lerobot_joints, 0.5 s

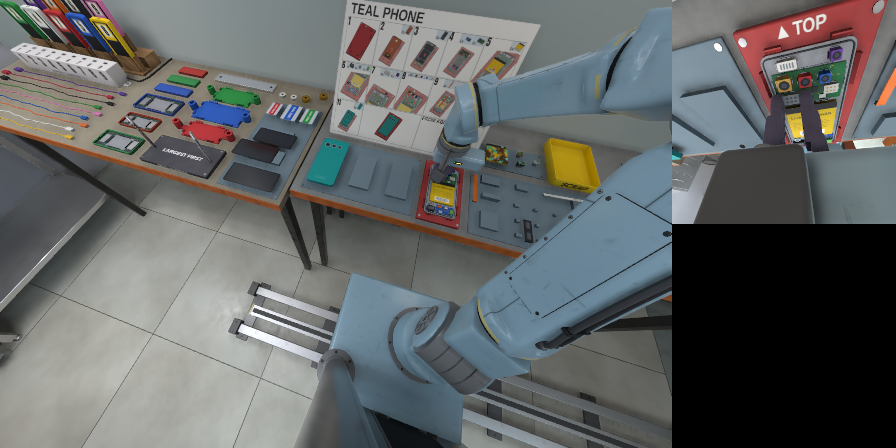R joints 24 18 43 120 -32 56 13, 451 74 849, 0 0 -100, 0 -100 0, 16. Torso joints 342. Base. Camera 0 204 1310, 44 14 -89, 31 -95 0
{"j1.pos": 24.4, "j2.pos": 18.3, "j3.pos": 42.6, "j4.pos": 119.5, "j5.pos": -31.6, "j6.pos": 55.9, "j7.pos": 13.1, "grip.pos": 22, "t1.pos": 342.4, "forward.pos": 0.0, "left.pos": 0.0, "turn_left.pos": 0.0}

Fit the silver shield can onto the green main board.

{"j1.pos": 24.5, "j2.pos": 18.3, "j3.pos": 42.7, "j4.pos": 119.5, "j5.pos": -31.2, "j6.pos": 55.8, "j7.pos": 12.9, "grip.pos": 43, "t1.pos": 342.2, "forward.pos": 0.0, "left.pos": 0.0, "turn_left.pos": 0.0}
